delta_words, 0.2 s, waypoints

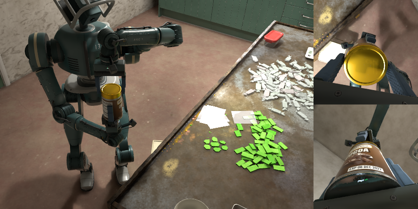R -166 755 944, -1 -100 0, -1 0 100, 76. L -162 699 944, -1 100 -10, -100 -2 -4, 84. Camera 1060, 1 63 78, 100 -2 0

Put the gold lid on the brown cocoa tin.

R up 1 tipaway 0 close 10 L up 1 tipaway 0 open 10
